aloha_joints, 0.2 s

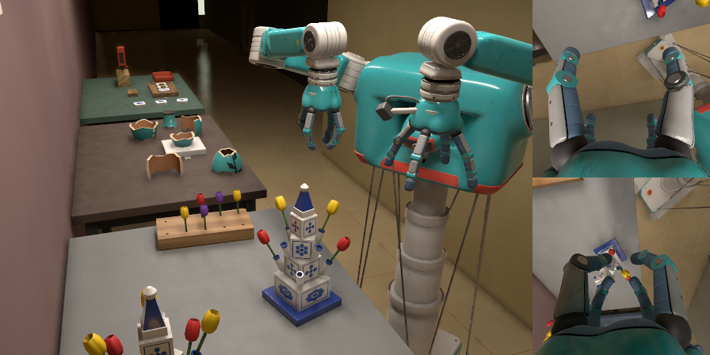R joints 104 39 -70 82 107 -100 -24, 469 -86 322, 0 -1 -100, -3 100 -1, 39, tips 0 -26 123, 26 0 123, 0 27 123, -26 0 123. L joints 105 43 -72 62 -76 105 -47, 549 190 353, 0 0 -100, 0 -100 0, 126, tips 0 73 123, 73 0 123, 0 -73 123, -73 0 123. Torso joints 457. Base. Camera 1320 476 679, -70 -59 -40, -64 77 0
[1.824, 0.753, -1.259, 1.077, -1.330, 1.838, -0.818, 1.00, 0.000, 0.073, 0.123, 0.073, 0.000, 0.123, 0.000, -0.073, 0.123, -0.073, 0.000, 0.123, 1.819, 0.677, -1.226, 1.439, 1.862, -1.746, -0.419, 0.31, 0.000, -0.026, 0.123, 0.026, 0.000, 0.123, 0.000, 0.027, 0.123, -0.026, 0.000, 0.123, 0.457, 0.000, 0.000, 0.000]

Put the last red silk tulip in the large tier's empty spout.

[1.824, 0.750, -1.259, 1.074, -1.331, 1.837, -0.819, 1.00, 0.000, 0.073, 0.123, 0.073, 0.000, 0.123, 0.000, -0.073, 0.123, -0.073, 0.000, 0.123, 1.819, 0.677, -1.227, 1.439, 1.863, -1.746, -0.410, 0.31, 0.000, -0.026, 0.123, 0.026, 0.000, 0.123, 0.000, 0.027, 0.123, -0.026, 0.000, 0.123, 0.457, 0.003, 0.006, -0.117]
